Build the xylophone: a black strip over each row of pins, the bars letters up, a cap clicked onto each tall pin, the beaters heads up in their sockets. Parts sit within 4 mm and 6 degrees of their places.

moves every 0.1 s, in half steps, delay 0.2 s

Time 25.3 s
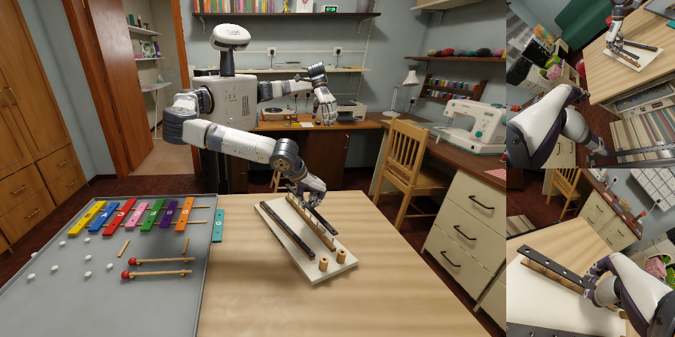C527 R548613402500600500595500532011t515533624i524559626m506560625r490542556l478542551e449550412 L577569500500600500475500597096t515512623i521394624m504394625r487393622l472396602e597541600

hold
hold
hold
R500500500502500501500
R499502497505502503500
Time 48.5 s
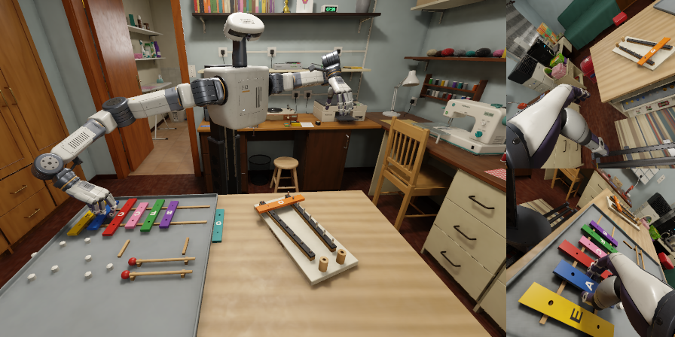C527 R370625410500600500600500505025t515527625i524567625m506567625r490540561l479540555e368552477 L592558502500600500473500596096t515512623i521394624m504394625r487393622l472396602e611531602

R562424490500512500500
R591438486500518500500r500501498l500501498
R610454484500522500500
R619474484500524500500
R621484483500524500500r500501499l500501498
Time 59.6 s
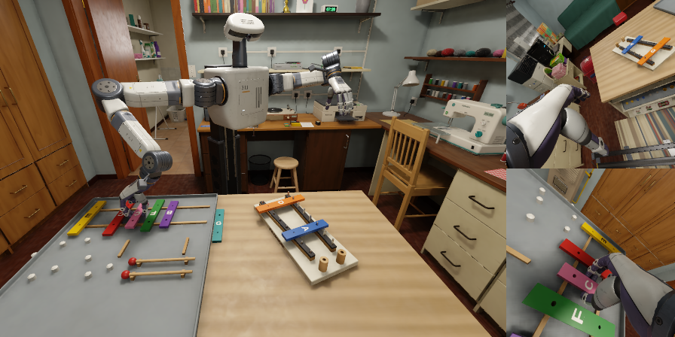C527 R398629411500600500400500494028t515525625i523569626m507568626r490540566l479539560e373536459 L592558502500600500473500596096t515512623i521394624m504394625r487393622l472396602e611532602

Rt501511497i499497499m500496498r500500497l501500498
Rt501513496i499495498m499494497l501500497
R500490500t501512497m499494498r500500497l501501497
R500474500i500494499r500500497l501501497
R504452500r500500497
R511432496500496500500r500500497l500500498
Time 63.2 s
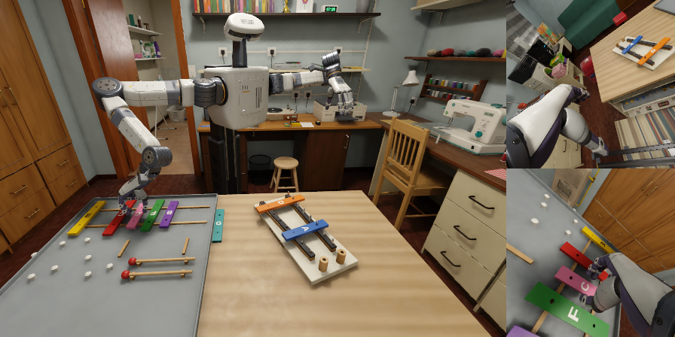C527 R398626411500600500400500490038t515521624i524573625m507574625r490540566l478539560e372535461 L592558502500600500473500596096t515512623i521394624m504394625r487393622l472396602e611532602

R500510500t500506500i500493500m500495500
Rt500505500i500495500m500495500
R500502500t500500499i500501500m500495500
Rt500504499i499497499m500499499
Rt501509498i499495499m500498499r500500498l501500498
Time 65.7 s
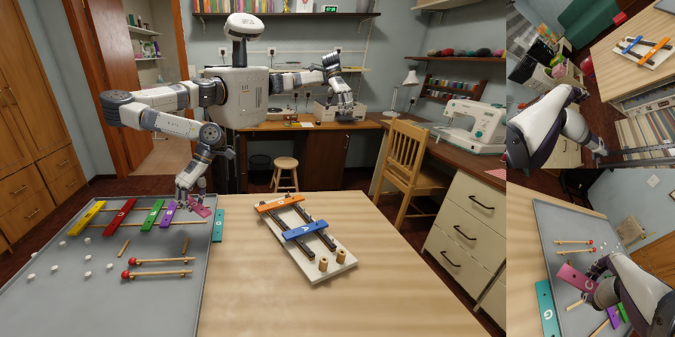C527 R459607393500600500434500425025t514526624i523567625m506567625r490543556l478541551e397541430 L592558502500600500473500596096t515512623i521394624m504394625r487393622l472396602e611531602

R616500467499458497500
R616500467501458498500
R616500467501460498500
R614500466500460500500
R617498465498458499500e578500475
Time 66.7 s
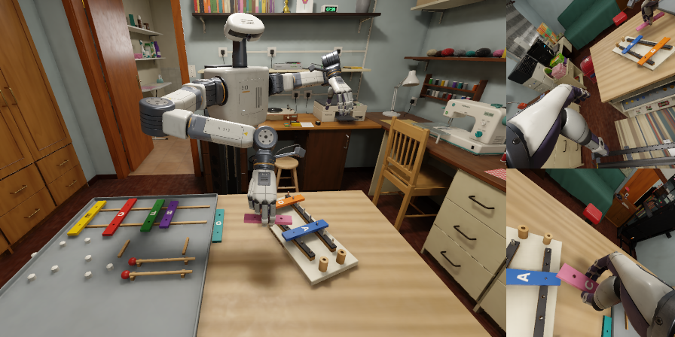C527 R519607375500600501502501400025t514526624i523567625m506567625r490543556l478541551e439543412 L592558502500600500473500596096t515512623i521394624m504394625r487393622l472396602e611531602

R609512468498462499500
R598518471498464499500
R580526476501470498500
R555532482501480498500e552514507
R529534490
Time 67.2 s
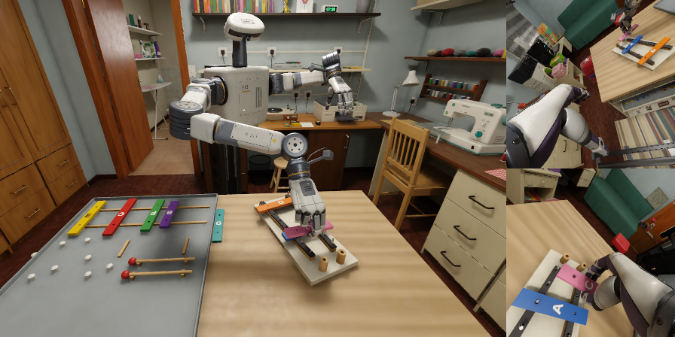C527 R543609368499600501531501405025t514526624i523567625m506567625r490543556l478541551e455546412 L592558502500600500473500596096t515512623i521394624m504394625r487393622l472396602e611531602

R509528495498496499500
hold
hold
hold
R500500500
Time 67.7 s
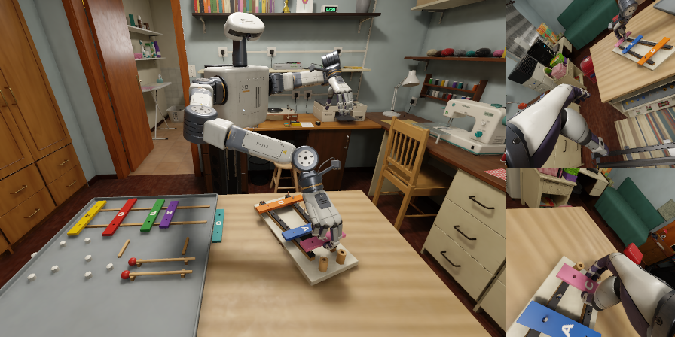C527 R551616366500600501541501409025t514526624i523567625m506567625r490543556l478541551e463549413 L592558502500600500473500596096t515512623i521394624m504394625r487393622l472396602e611531602

hold
R500502500500502500500
R499504502501504498500
R499506502
R499508502
R500510500
R500512500
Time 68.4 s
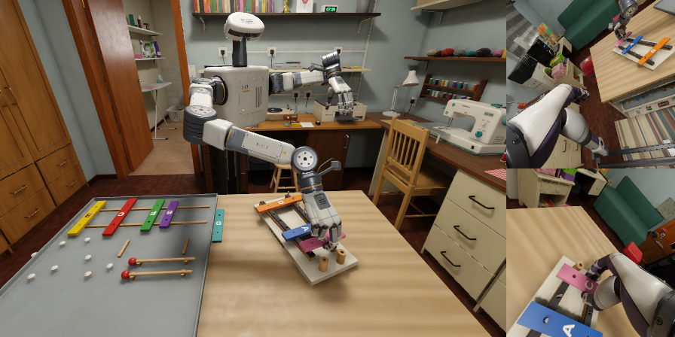C527 R551616366501600501539501408025t514526624i523567625m506567625r490543556l478541551e463549413 L592558502500600500473500596096t515512623i521394624m504394625r487393622l472396602e611531602

R500512500
R500512500t500511497m500495499
R500512500
R500510500
R500510500
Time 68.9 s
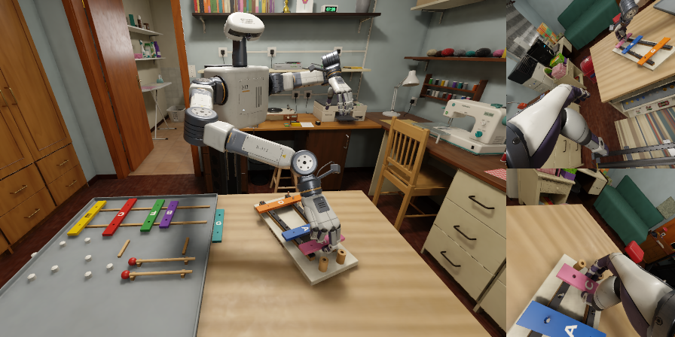C527 R551619366501600501539501408025t514526624i523566625m506567625r490543556l478541551e463550413 L592558502500600500473500596096t515512623i521394624m504394625r487393622l472396602e611531602

R500512500
R500512500
R500512500
hold
hold
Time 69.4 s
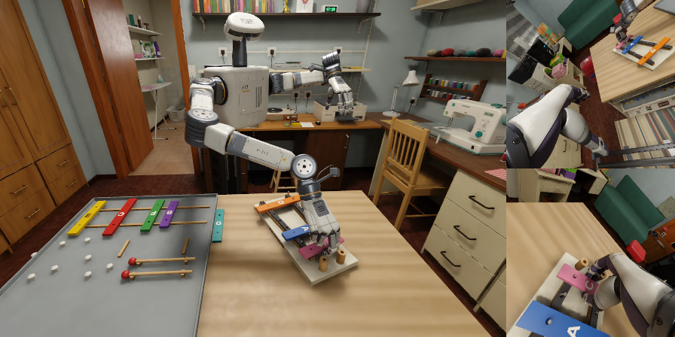C527 R551622366501600501539501408025t514526624i523566625m506567625r490543556l478541551e464552414 L592558502500600500473500596096t515512623i521394624m504394625r487393622l472396602e611531602

hold
Rt501506499i500497499m500498499
Rt500499500i500499500m500499500
Rt500498500i500502500m500502500
Rt500496500i500504500m500504500
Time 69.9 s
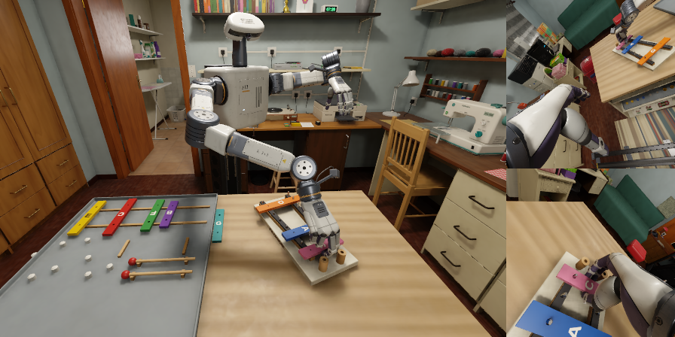C527 R551623366501600501539501408027t514525624i524567625m506567625r490543556l478541551e464552414 L592558502500600500473500596096t515512623i521394624m504394625r487393622l472396602e611531602

hold
Rt500499500i500503500m500503500r500499501l500500501
Rt501500500r500498503l500500503
Rt501500500i500501500r500497504l500499503
R500490500r500498506l501498505
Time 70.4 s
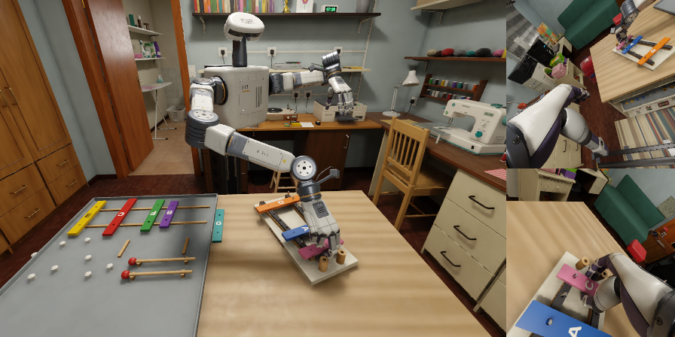C527 R551623366501600501539501408034t514522624i524571625m506572625r490543557l478541551e464552414 L592558502500600500473500596096t515512623i521394624m504394625r487393622l472396602e611531602

R500474500r500500504l500499503
R492454503500504500500r500500504l500500503
R479442508500508500500l500500502e476466491
R456440514500518500500t501498500i500502500m500501500r500500502
R426452525500528500500r500500502l501500501
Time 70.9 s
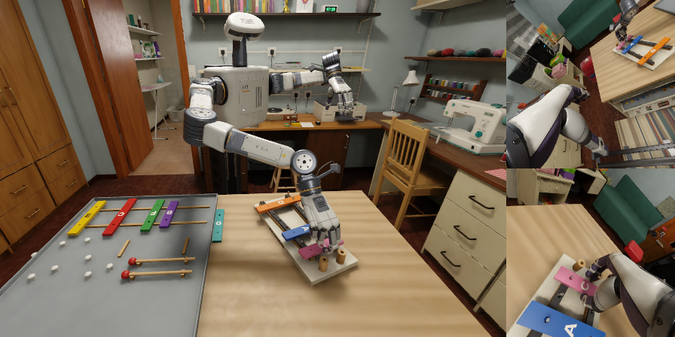C527 R550617366501600501537501407035t514522624i524572625m506572625r490540564l478540557e463550413 L592558502500600500473500596096t515512623i521394624m504394625r487393622l472396602e611531602

R405468532500538500500m500501500l501500501
R395480534500542500500
R395490534502542501500l500499501e426488502
R395496534501542503500e431490505
R395500534501542503500e432490507
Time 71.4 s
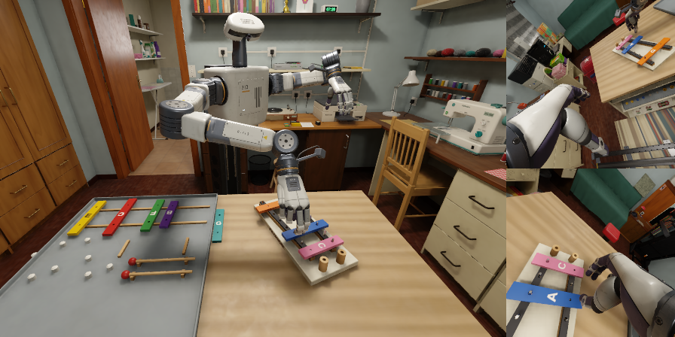C527 R530607373502600500511500401038t515520624i524573625m506573625r490540566l479540559e447544412 L592558502500600500473500596096t515512623i521394624m504394625r487393622l472396602e611531602

R395502534502542501500
R395502534502542501500
R392502535502542501500
R392502535501542503500
R394502536502542501500
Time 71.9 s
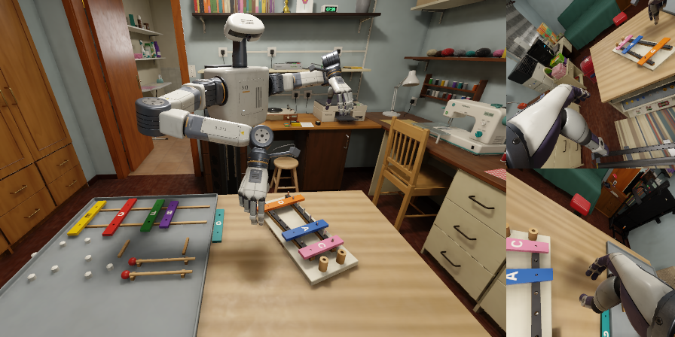C527 R502607382501600500473500404038t515520624i524573625m506573625r490540566l478539559e426543415 L592558502500600500473500596096t515512623i521394624m504394625r487393622l472396602e611532602

R394502536502542501500
R395500534502542501500
R395500534501542503500
R395502534501542503500
R395502534500542500500
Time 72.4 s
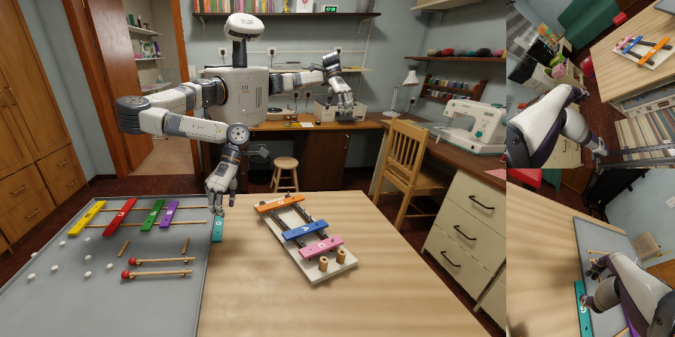C527 R479607390501600500444501417038t515520624i524573625m506573625r490540566l478539559e413543420 L592558502500600500473500596096t515512623i521394624m504394625r487393622l472396602e611532602

R395502534500542500500
R395500534502542501500
R395500534502542501500
R397500535502542501500
R395502534501542503500
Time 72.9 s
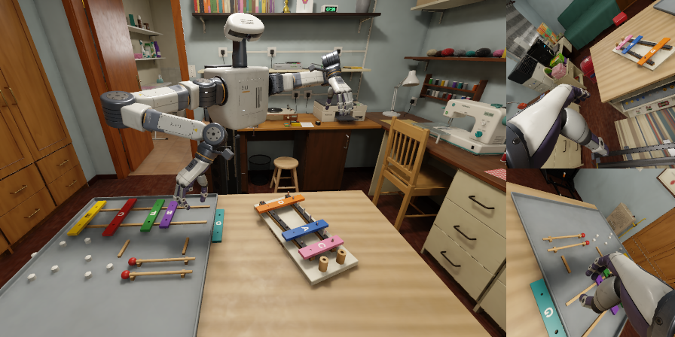C527 R450607399501600500417501445038t515520624i524573625m506573625r490540566l478539559e393540433 L592558502500600500473500596096t515512623i521394624m504394625r487393622l472396602e611532602

R395506534501540503500
R395512534500540500500e444488566
R398522533500540500500e454492564
R405536532500540500500e459492558
R419550526502532501500
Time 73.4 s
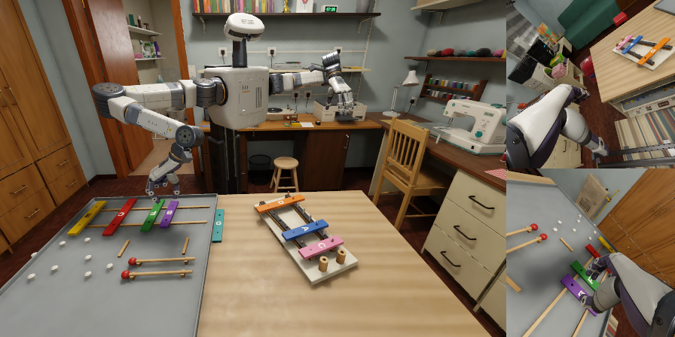C527 R425609408501600499403500477038t515520624i524573625m506573625r490540566l478539559e379537449 L592558502500600500473500596096t515512623i521394624m504394625r487393622l472396602e611531602

R443560517502522501500
R469558509502512501500
R487548505500506500500
R497530501
R500514500
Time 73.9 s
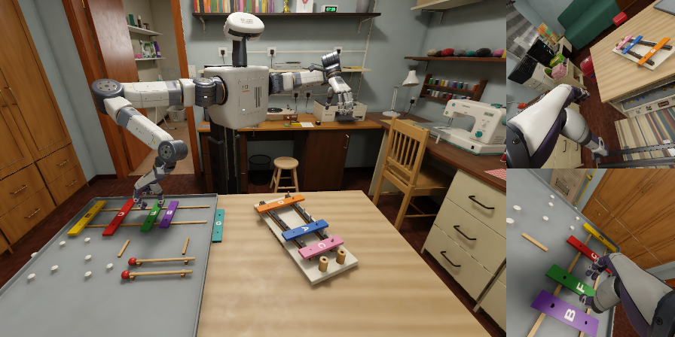C527 R412622412500600500400500495038t515520624i524573625m506573625r490540566l478539559e377535453 L592558502500600500473500596096t515512623i521394624m504394625r487393622l472396602e611531602

hold
R500500500
hold
R500502500
R500510500
R502520501499500502500
R502524501
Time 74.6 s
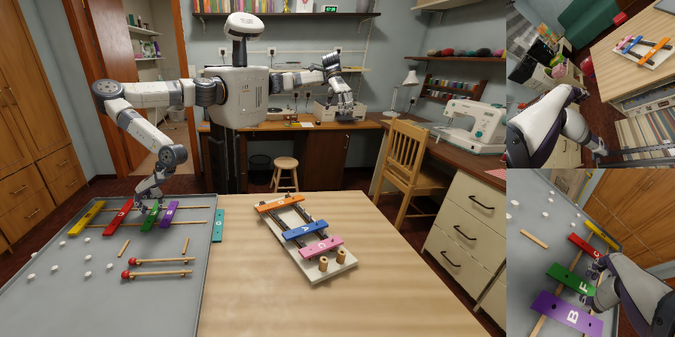C527 R412624412500600500400500495038t515520624i524573625m506573625r490540566l478539559e377535452 L592558502500600500473500596096t515512623i521394624m504394625r487393622l472396602e611531602

R500524500t500505500i500494500m500495500
R501516498t500510500i500490500
R500510500t500506500i500495500m500495500
Rt500504500i500498500m500495500
Rt500500499i500498500m500499500
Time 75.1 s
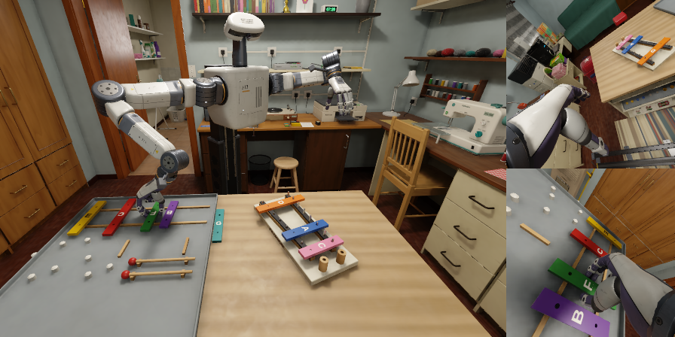C527 R412629412500600500400500495029t515525624i524568625m506570625r490540566l478539559e379536449 L592558502500600500473500596096t515512623i521394624m504394625r487393622l472396602e611531602

Rt500505499i499495499m500498499r500500499
Rt500510497i499494498m500497498r500500497l501500498
Rt501513497i499494498m500496498
R500492500r500500497l501501497
R500474500r500500497
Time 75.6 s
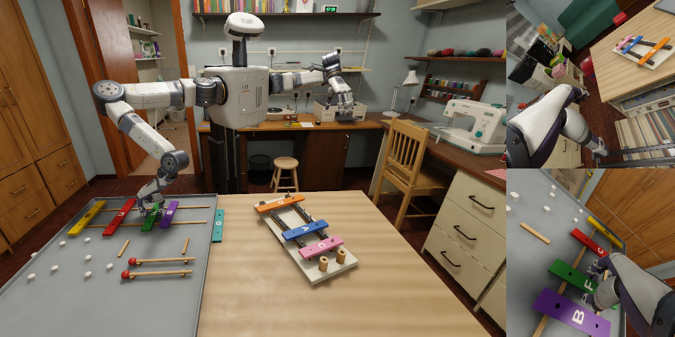C527 R412630412500600500400500495026t515526624i524566625m506567625r490540564l479539558e379536449 L592558502500600500473500596096t515512623i521394624m504394625r487393622l472396602e611531602

R503452499500498500500r500500497l501500498
R509432500500496500500r500500497l500500498e481498531
R528422498500488500500
R553422496500476500500r500500497l500500498
R574436493500466500500
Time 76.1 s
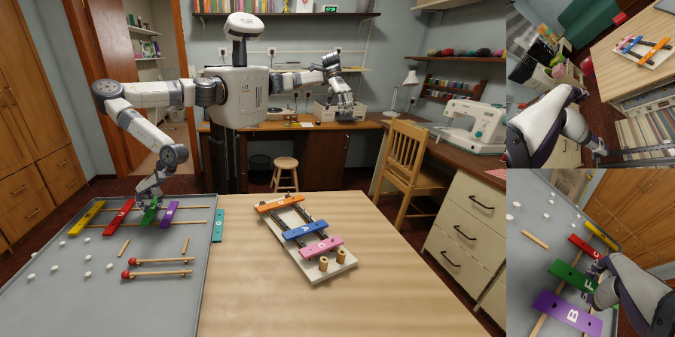C527 R413622412500600500400500493026t515526624i524567625m506567625r490540561l479539555e377535452 L592558502500600500473500596096t515512623i521394624m504394625r487393622l472396602e611531602

R588456491500462500500i499494499m500495499r500501498l500501498
R594474489500460500500
R593488491500458500500
R590496492500458500500t502511498r499501499l500501499
R592500493500458500500
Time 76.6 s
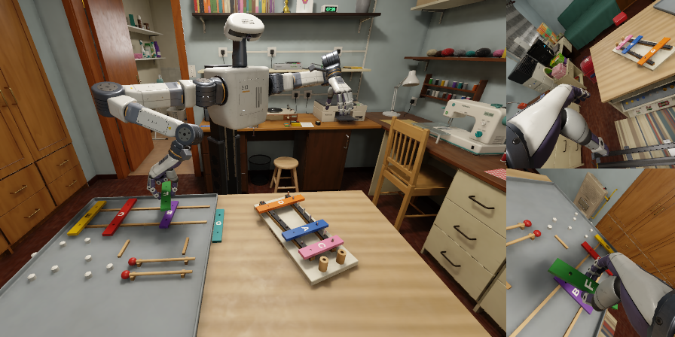C527 R432607410500600500407500464026t515526624i523567626m507567625r490541557l479541552e383537444 L592558502500600500473500596096t515512623i521394624m504394625r487393622l472396602e611531602

R593500491500458500500
R595500492500458500500r500501499
R593500491501458498500
R590500492501458498500
R590500492500458500500
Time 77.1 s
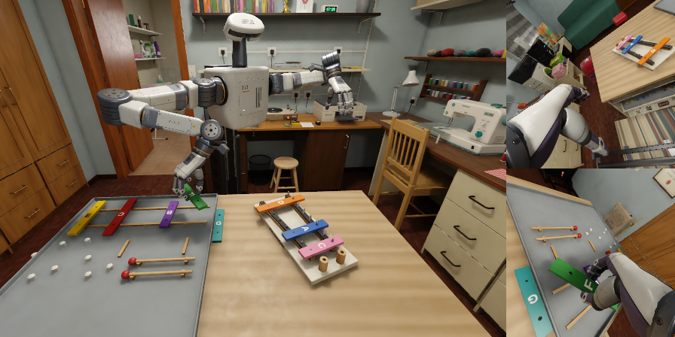C527 R453607408499600500423499436026t516526624i523567626m507567625r490542557l478541551e393540433 L592558502500600500473500596096t515512623i521394624m504394625r487393622l472396602e611531602

R590500492498458499500e557504461
R593500491498458499500
R593498491499458497500
R592500493500460500500
R590498492500460500500
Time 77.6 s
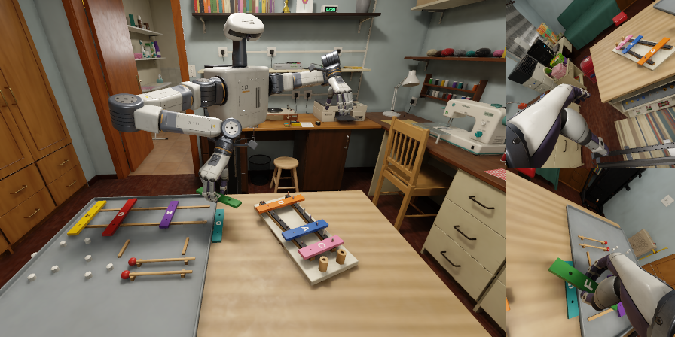C527 R477607406500600499454499411026t516526624i523567626m507567625r490542556l478541551e410543422 L592558502500600500473500596096t515512623i521394624m504394625r487393622l472396602e611531602

R593498491500458500500
R593500491501458498500
R590500492501458498500
R590500492501458498500e550496484
R592500493498458499500
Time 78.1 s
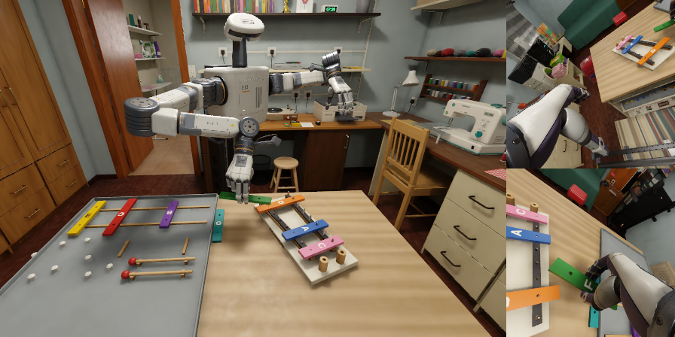C527 R498607404500600500483500401026t516526624i523567626m507567625r490542556l478541551e421544417 L592558502500600500473500596096t515512623i521394624m504394625r487393622l472396602e611531602

R592502493498458499500
R590506492498460499500
R587510490501460498500
R579518491501464498500
R567526494501470498500
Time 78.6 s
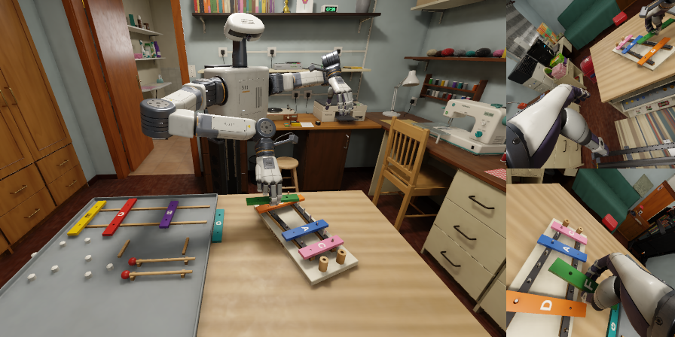C527 R520608402500600500519500402026t516526624i523567626m507567625r490542556l478541551e434544413 L592558502500600500473500596096t515512623i521394624m504394625r487393622l472396602e611532602

R548532496498478499500t500511497i500493498r500501500e532510498
R525534499498488499500e522510500
R509528500e509506500
hold
hold
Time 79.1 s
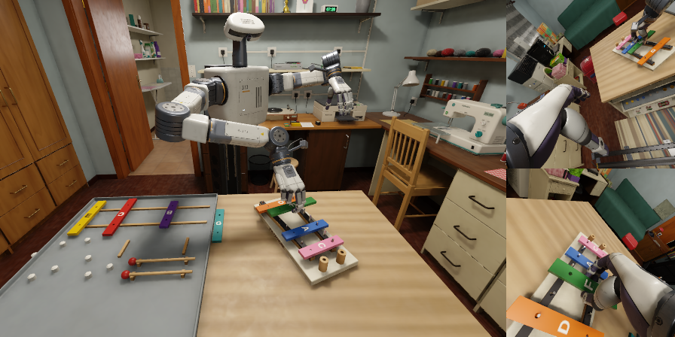C527 R535614401500600500541500409025t515526624i524566625m507567625r490543556l478541551e444547412 L592558502500600500473500596096t515512623i521394624m504394625r487393622l472396602e611531602

hold
hold
R501502498503502499500
R501504498503504499500
R501506498
R500508500
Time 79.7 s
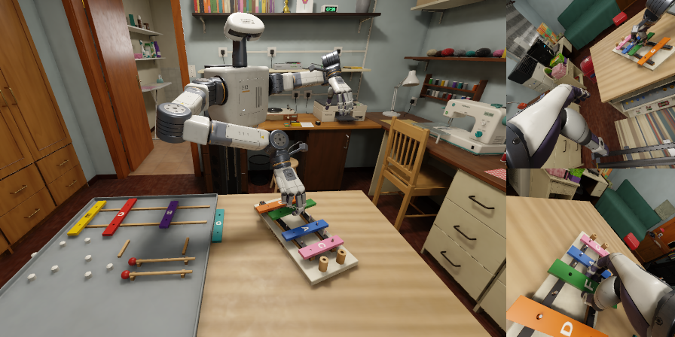C527 R535616401501600500541500409025t515526624i524566625m507567625r490543556l478541551e444547412 L592558502500600500473500596096t515512623i521394624m504394625r487393622l472396602e611531602

R500510500
R499512502t502511498i499495499m499495498
R499512502
R500512500
R500510500
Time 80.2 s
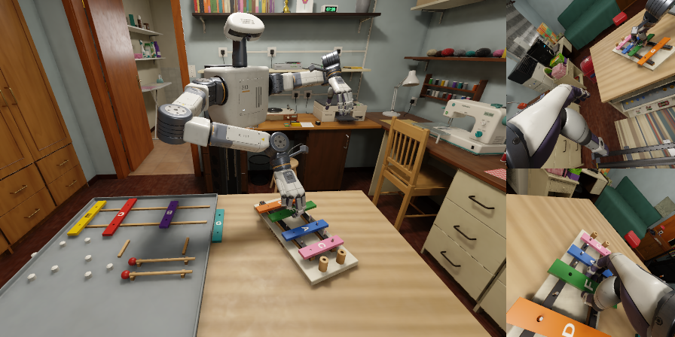C527 R535618401501600501539500408026t515526624i524567625m506567625r490543556l478541551e444549412 L592558502500600500473500596096t515512623i521394624m504394625r487393622l472396602e611531602

R500510500
R500510500
R500512500
R500512500
R500510500
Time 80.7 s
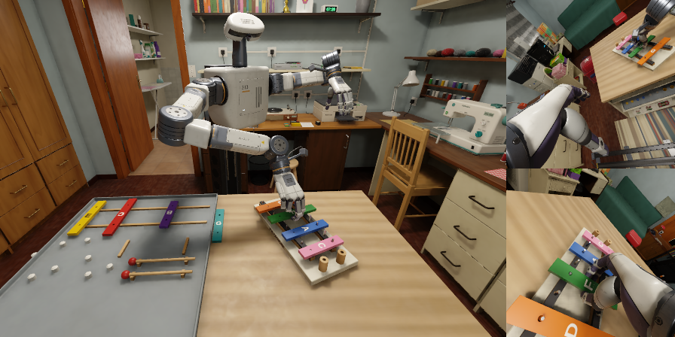C527 R535621401501600501539500408026t515526624i524567626m506567625r490543556l478541551e445550412 L592558502500600500473500596096t515512623i521394624m504394625r487393622l472396602e611531602

R500506500
hold
hold
Rt501506499i500497499m500498499
Rt500499500i500499500m500499500
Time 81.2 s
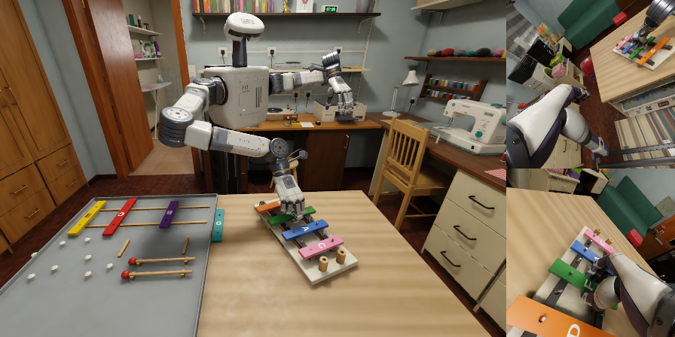C527 R535623401501600501539500408027t515525625i524567626m506568625r490543556l478541551e445551413 L592558502500600500473500596096t515512623i521394624m504394625r487393622l472396602e611531602

Rt500498500i500502500m500502500
Rt500496500i500504500m500504500
Rt500497500i500504500m500504500
Ri500504500m500502500r500500501l500500501
Ri500502500m500501500r500498503
Rr500499503l501498505
R500492500r500498506l500499503
R500474500r500499505l501497504
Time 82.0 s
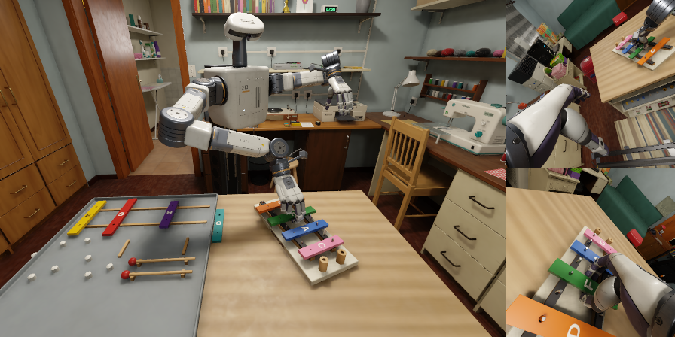C527 R535623401501600501539500408035t515522625i524572626m506571625r490542558l478541552e445551413 L592558502500600500473500596096t515512623i521394624m504394625r487393622l472396602e611531602

R496454500500496500500i499499500r500500504l501498503
R486438502500490500500r500500502l501499503
R467440504500480500500t500499500i500501500m500502500r500500502
R449450504502470501500
R437468506502462501500r500500502l500501501e408474516
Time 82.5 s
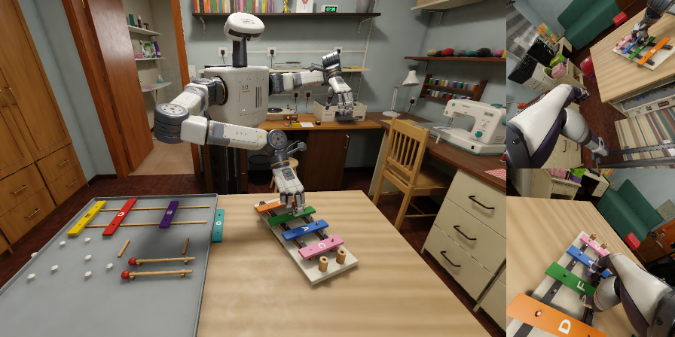C527 R533613401501600500543500410035t515522625i523572626m506572625r490541564l479538558e442548412 L592558502500600500473500596096t515512623i521394624m504394625r487393622l472396602e611531602

R432482507500460500500e407476522
R432492507500458500500
R432498507500458500500
R432498507500458500500
R432500507500458500500
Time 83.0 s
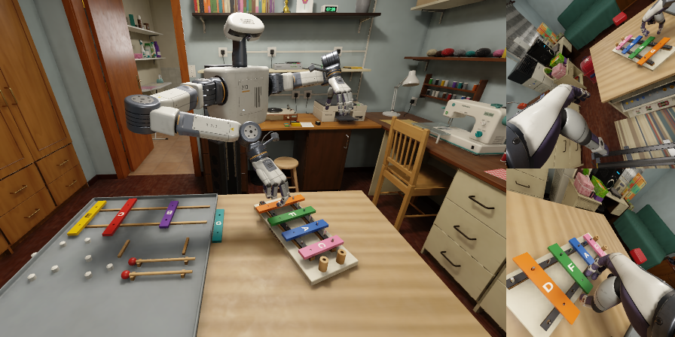C527 R516607403500600501572500431038t515521625i524573626m506574625r490541566l479539559e416541418 L592558502500600500473500596096t515512623i521394624m504394625r487393622l472396602e611531602

R432500507500458500500
R433500506500458500500
R433500506500458500500
R432502507500456500500
R432506507500456500500
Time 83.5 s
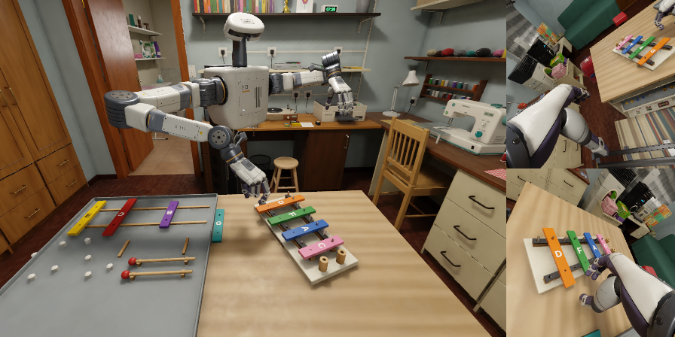C527 R500607405500600501592500460038t515521625i524573626m506574625r490541566l479539559e398540429 L592558502500600500473500596096t515512623i521394624m504394625r487393622l472396602e611531602

R432514507499458502500
R435526507499458502500
R435542507500458500500
R446558505500464500500
R461568503500476500500
